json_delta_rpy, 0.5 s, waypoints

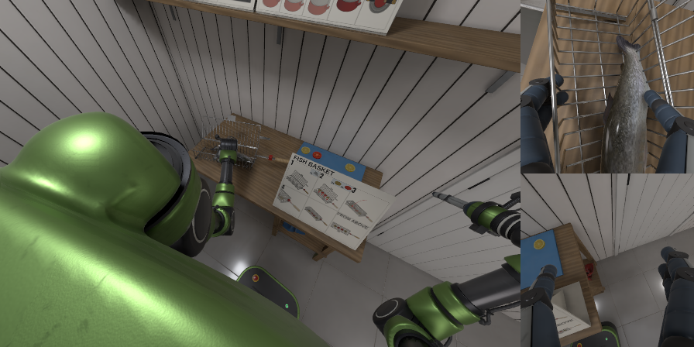R 626 -319 1242, 66 -11 -74, -17 -99 0, 126, tips 0 -75 146, 12 74 147, -12 74 147. L 506 640 967, -7 57 -82, 98 20 6, 99, tips 0 56 146, 12 -61 146, -12 -57 146. Base. Camera 91 45 1732, 46 35 -82, 60 -80 0

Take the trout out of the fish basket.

{"right": {"position": {"x": 0.2, "y": -0.5, "z": -0.4}, "thumb": {"thumb_x": 0.0, "thumb_y": 0.1, "thumb_z": 0.0}, "index": {"index_x": 0.0, "index_y": -0.1, "index_z": 0.0}, "middle": {"middle_x": 0.0, "middle_y": -0.1, "middle_z": 0.0}}, "left": {"position": {"x": 10.7, "y": -9.6, "z": -0.9}, "rotation": {"roll": 0.2, "pitch": 0.6, "yaw": -1.0}, "grip": 0.94, "thumb": {"thumb_x": 0.0, "thumb_y": 8.4, "thumb_z": 0.1}, "index": {"index_x": 0.0, "index_y": 3.5, "index_z": 3.1}, "middle": {"middle_x": 0.0, "middle_y": -28.5, "middle_z": -6.1}}}
